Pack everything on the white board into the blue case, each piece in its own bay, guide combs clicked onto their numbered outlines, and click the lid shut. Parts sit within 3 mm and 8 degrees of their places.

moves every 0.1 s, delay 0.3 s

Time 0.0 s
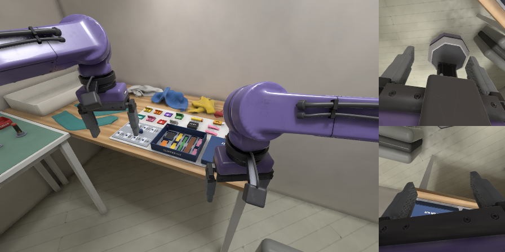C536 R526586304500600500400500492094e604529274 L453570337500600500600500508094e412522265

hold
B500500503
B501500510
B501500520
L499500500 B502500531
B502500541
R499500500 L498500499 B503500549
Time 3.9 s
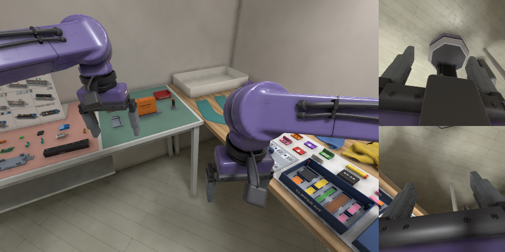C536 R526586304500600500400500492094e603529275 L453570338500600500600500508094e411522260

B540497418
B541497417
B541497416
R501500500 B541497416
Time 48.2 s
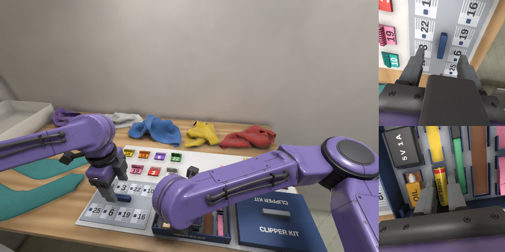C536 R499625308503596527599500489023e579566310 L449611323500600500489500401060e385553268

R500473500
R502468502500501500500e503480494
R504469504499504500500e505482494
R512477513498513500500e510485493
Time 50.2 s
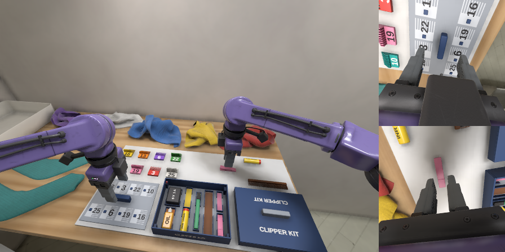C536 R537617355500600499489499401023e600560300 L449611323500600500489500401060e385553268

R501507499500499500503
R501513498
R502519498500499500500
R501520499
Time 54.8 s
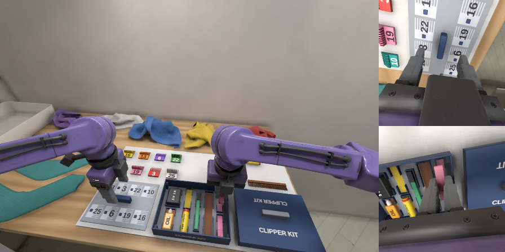C536 R526617322501600508599500490013e606567298 L449613323500600500488500401060e385553268

R500506498499500500500
R500504498495500501500
R500503499492500501500e498505502
R500501500492500501500
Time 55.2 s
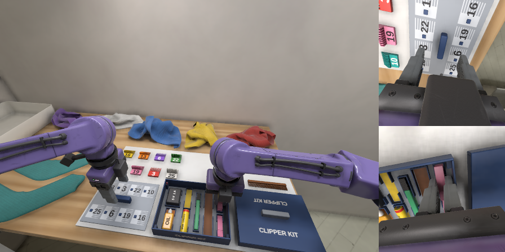C536 R526624322501600508599500490013e607572298 L449613323500600500489500401060e385553268

R500500500
hold
hold
hold
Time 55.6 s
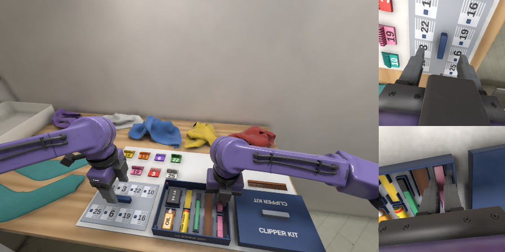C536 R526625322500600500599500490013e606573299 L449613323500600500489500401060e385553268

R500500500500500500510
R500500500500500500504
R500497500
R500493500
R500485500
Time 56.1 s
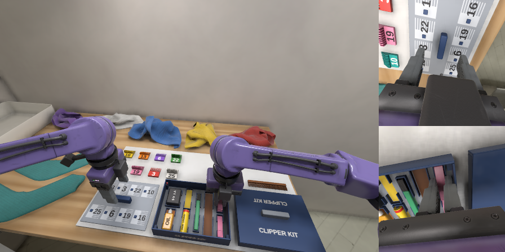C536 R526626322500600500599500490023e606573299 L449613323500600500489500401060e385553268

R500476500
R502471500500501500500
R504471501500504500500e501487497
R512478504498513500500
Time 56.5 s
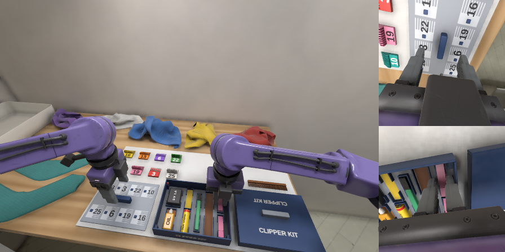C536 R526624322500600500599500490017e606572299 L449613323500600500489500401060e385553268

R524487508497524501500
R536494513495537502500
R545498516494547503500
R550500518494553504500e531503469
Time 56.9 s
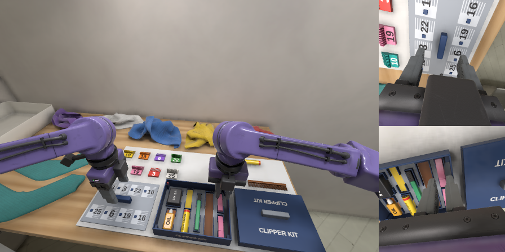C536 R527614322500600500599500485017e607567298 L449613323500600500489500401060e385553268

R552502519494555504500e531507467
R553505520495555505500e529510466
R553508521496555506500e527512465
R551511521497553506500
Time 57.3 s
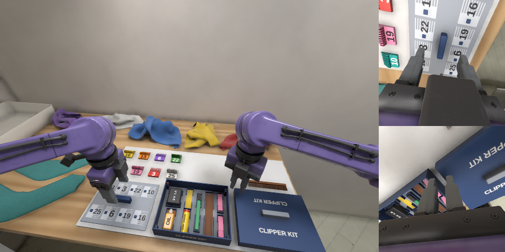C536 R540613327495600494580501440017e616566289 L449613323500600500489500401060e385553268

R546512520498549506500
R536510516499539505500
R524507511500526503500
R513504506501514501500
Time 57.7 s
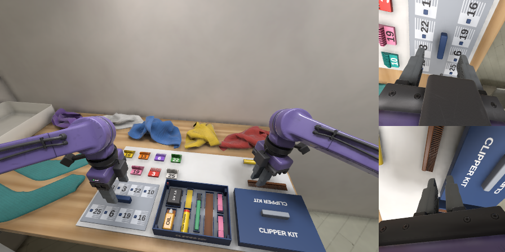C536 R558615335484599496527500404017e625570278 L449613323500600500489500401060e385553268

hold
hold
hold
R500502499500500500518
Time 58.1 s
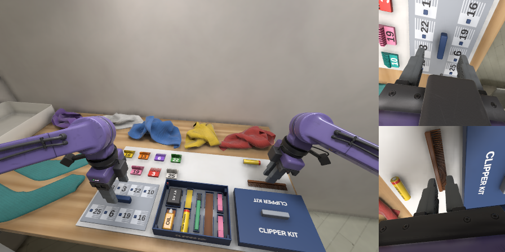C536 R568618339479598502490500401017e629572271 L449613323500600500489500401060e385553268

R500505499
R500510499
R500514500
R500517500
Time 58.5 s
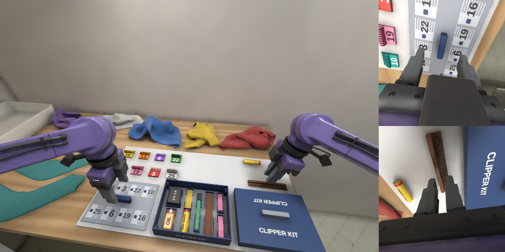C536 R569618339479598503488500401017e630572271 L449613323500600500489500401060e385553268

R500518500
R499516500
R500514500
R500509500
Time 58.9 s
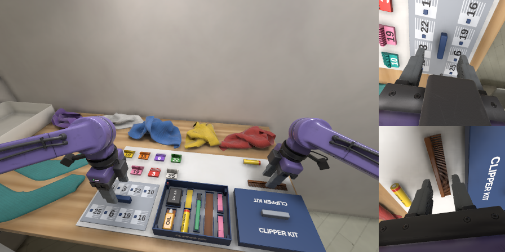C536 R569622339479598502488500401035e630573271 L449613323500600500489500401060e385553268

hold
hold
hold
R500500500500500500484
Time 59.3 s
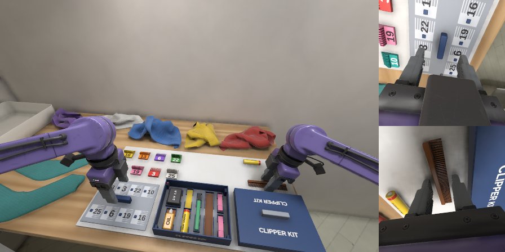C536 R568627339479598502488500401035e630574271 L449613323500600500489500401060e385553268

hold
hold
hold
R500499499
